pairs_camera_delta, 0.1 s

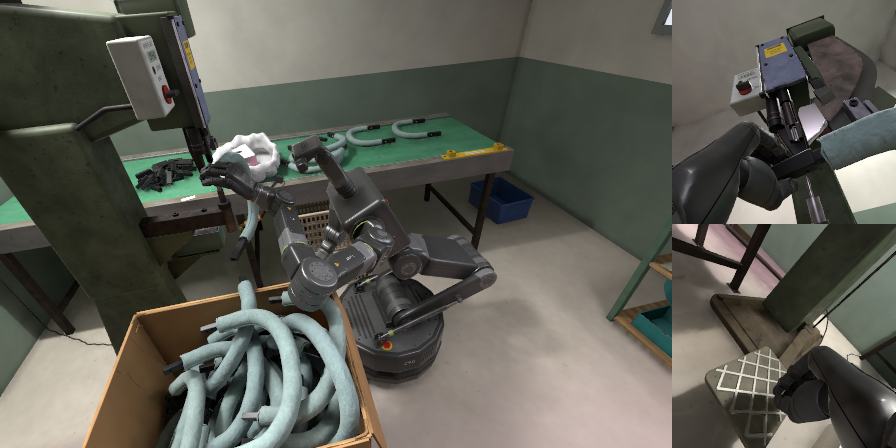R -259 505 1634, -8 87 48, -80 24 -55, 0, tips 15 41 124, 21 51 126, 4 49 125, -12 51 122, -27 53 110. L -367 -136 922, -98 3 17, 14 70 70, 15, tips 16 -29 124, 22 -57 125, 3 -60 125, -12 -63 120, -28 -56 110. Base. Camera 1494, -7 -82 -57

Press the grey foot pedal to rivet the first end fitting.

R: position x=+0 y=+0 z=+0 thumb thumb_x=+0 thumb_y=+3 thumb_z=-1 index index_x=+0 index_y=-3 index_z=-1 middle middle_x=+0 middle_y=-1 middle_z=+0 ring ring_x=+0 ring_y=+0 ring_z=+0 little little_x=+0 little_y=+1 little_z=+0 | L: position x=-2 y=+3 z=-1 rotation rx=+0.2 ry=+1.0 rz=+0.1 grip=-15 thumb thumb_x=+10 thumb_y=-46 thumb_z=-25 index index_x=-2 index_y=+21 index_z=-10 middle middle_x=+2 middle_y=+12 middle_z=-5 ring ring_x=+0 ring_y=+6 ring_z=-2 little little_x=+0 little_y=-1 little_z=+0 | base forward=+0 left=+0 turn_left=+0.0
